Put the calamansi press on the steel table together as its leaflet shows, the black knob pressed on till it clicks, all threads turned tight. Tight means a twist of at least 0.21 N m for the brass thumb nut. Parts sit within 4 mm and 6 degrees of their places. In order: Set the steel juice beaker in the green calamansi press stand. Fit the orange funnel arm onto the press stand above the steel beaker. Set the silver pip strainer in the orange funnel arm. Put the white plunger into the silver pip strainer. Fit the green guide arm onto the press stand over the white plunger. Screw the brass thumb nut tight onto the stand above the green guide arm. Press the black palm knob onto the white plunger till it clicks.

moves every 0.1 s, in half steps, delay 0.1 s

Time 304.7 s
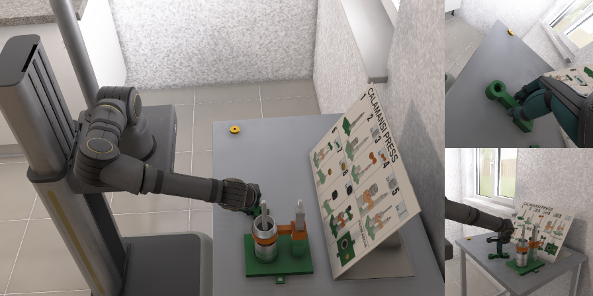C545 R497762453501600500546499589011t512527606i519550607m503550607e415687433

R500498500
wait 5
R502500501500502500500t499503499i500495499m500495498
Rt500501500i500499500m500499500
Rt500499500i500501500m500501500
R500494500500500500500i500502500m500502500
R500472500500498500500t500499500i500503500m500503500
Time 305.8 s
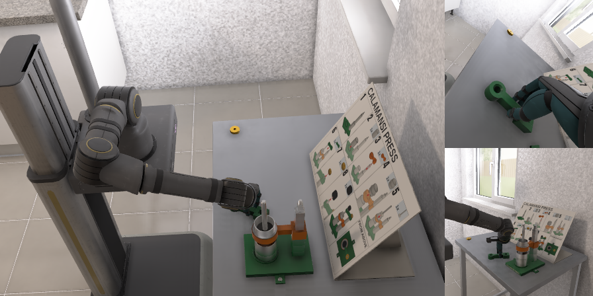C545 R497762453501600500547500589014t512524606i519550607m503551607e415687433

R500444500500502500500t500498500i500503500m500503500
R503422500500526500500t500494499i499507499m500506499
R503414500500556500500t500493499i499509499m501509499
R501422498500580500500t501495499i499507499m501507499
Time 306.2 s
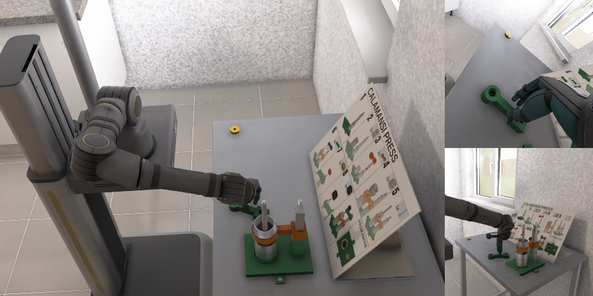C545 R497756453501600500549500587020t512522606i519554607m503555607e413683434

R500436500500592500500t501498499m500503499
R500450500500596500500
R502460501501596498500
R501466498501596498500
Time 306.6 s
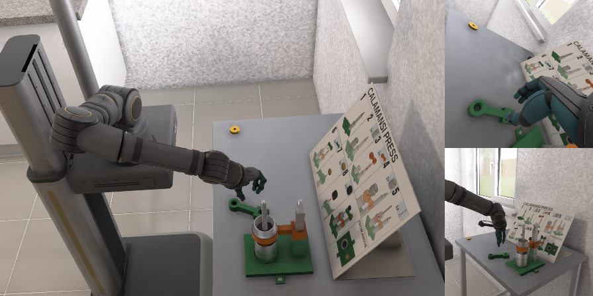C545 R497745453501600499582500557031t513518604i518561606m503561605e406667441

R501470498501598498500i500499500
R501472498501598498500
R500474500500598500500
R501476498500598500500
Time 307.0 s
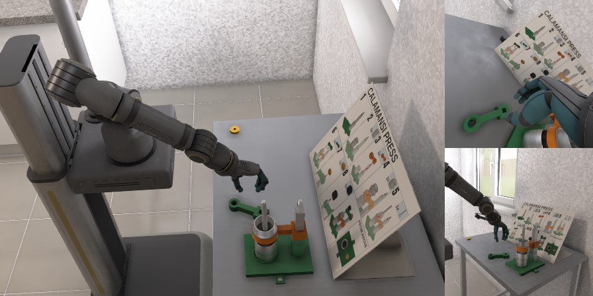C545 R497739453500600499600500508031t513518604i518561606m503561605e408648459

R501474498500594500500
R504480498498582499500
R501488498500568500500e561488634
R501496498500558500500e557502612
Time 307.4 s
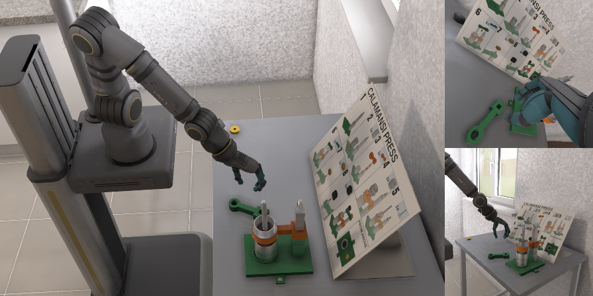C545 R497735452500600500591500458031t513518604i518560606m503561605e419637487

R501506498500564500500
R501514498500576500500
R503522500500586500500
R501526498500592500500
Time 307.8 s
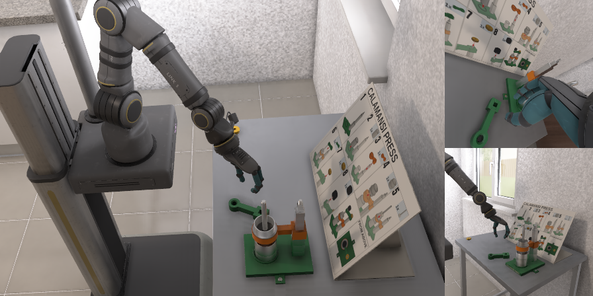C545 R497735452500600500571500430031t513518604i518560606m503561605e429638506

R501530498500596500500
R500532500500598500500e586606608
R500536500500598500500e581610583
R501538498500598500500e577608558
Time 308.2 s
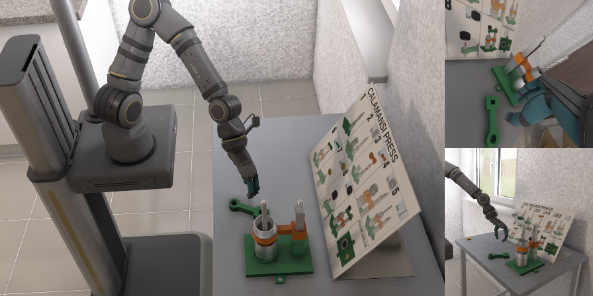C545 R498740452500600500528500404031t513518604i518560606m503561605e444652527

R501544498499594502500e575604535
R501550498499588502500
R500554500499574502500e562574495
R498552499500560500500e549556486
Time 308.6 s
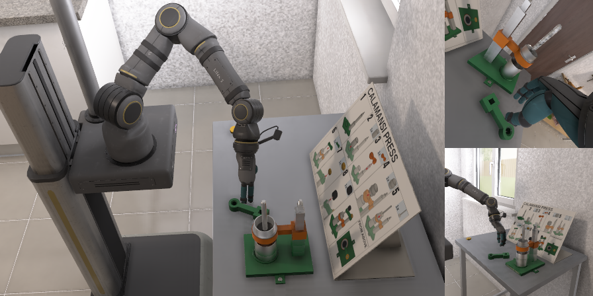C545 R498746452500600500477500403031t513518604i518560606m503561605e456668535

R498538499500540500500e531532485
R498522499e518520492
hold
hold
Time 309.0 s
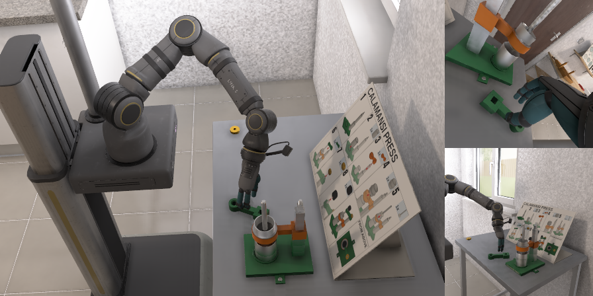C545 R497753452500600500452500412031t513518604i518560606m503561605e462675533

hold
hold
R501516496501496498500
R501532496501492498500
R502544494501490498500
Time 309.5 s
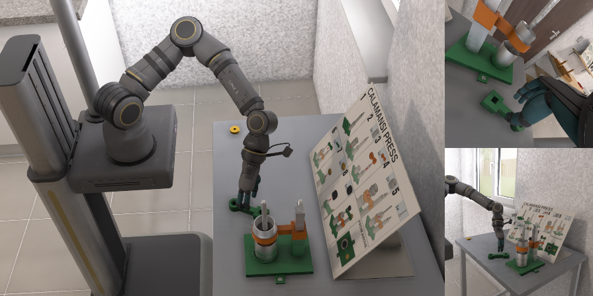C545 R498753452500600500451500413031t513518604i518560606m503561605e463676533

R501546496
R501538498
R501528498
R501516498
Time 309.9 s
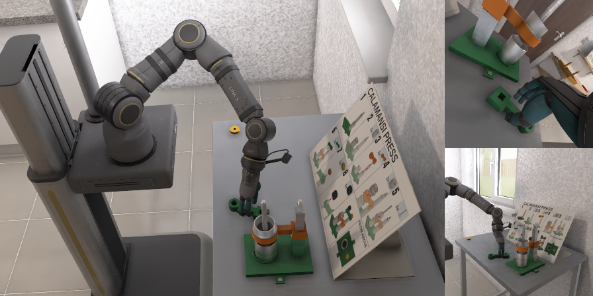C545 R498760452500600500455500411031t513518604i518560606m503561605e464678532

hold
hold
hold
hold
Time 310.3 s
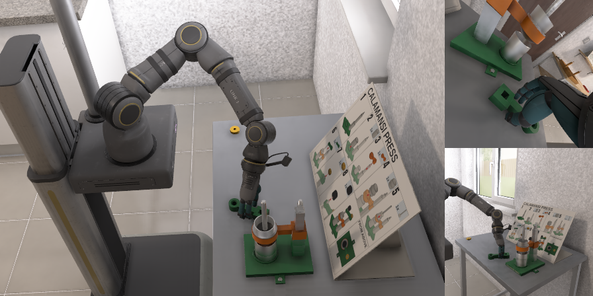C545 R498762452500600500455500411031t513518604i518560606m503561605e465679532

Rt501512500i500493500m500492501
Rt501513500
Ri500493500m500491500
Rt500507500i500493500m501493499
Rt500509499i500493500m501491498
